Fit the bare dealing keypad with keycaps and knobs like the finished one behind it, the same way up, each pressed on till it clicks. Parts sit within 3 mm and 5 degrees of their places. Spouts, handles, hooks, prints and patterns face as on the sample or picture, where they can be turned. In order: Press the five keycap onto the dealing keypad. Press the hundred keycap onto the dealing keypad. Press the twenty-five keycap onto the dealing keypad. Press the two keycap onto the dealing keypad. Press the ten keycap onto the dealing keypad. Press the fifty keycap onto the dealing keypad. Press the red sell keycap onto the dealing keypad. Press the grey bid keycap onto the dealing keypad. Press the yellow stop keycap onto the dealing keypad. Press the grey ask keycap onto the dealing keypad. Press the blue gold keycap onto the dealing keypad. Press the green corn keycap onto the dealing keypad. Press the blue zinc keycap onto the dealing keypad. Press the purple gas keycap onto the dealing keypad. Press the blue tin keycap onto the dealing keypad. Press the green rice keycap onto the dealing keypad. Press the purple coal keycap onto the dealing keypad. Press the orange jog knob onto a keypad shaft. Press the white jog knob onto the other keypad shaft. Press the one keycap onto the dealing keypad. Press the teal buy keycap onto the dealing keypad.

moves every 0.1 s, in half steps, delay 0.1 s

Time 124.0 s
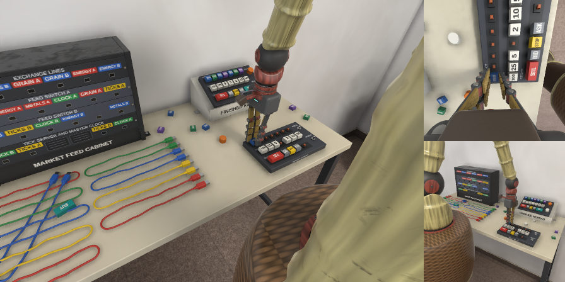C540 R534629409500600501552501415022e543469359

R503498497
R503496497
hold
hold
hold
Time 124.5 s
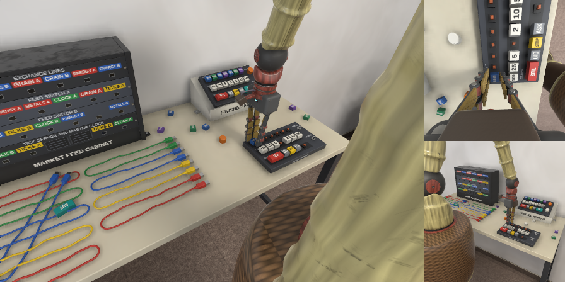C540 R534629409500600500552500415030e543468359

hold
R500494500
R500484500
R496470501501498501497
R472462511501482501500
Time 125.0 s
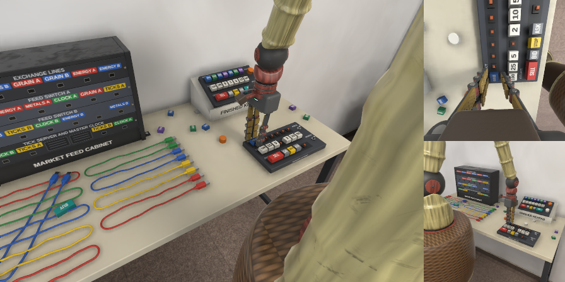C540 R534628409500600500552500415032e543468358

R442460524500462500500
R412472536499444499500
R396484546500434500500
R389494547499430501500
R392496547500430503500
